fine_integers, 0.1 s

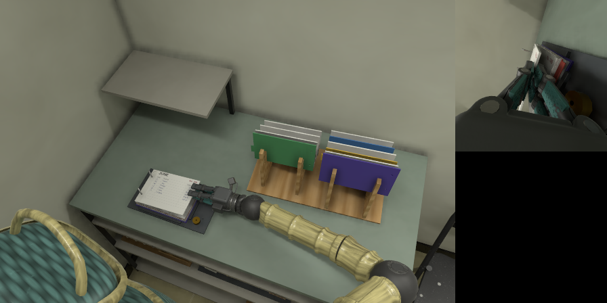R 611 193 64, -1 100 -9, 0 -9 -100, 5. Base. Camera 91 -293 1213, 51 31 -80, 39 -92 -11
61122,19345,6358,-16595,-69,66,459,0,0,0

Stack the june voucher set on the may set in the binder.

61050,19297,6336,-16585,-68,72,1848,2,1,1
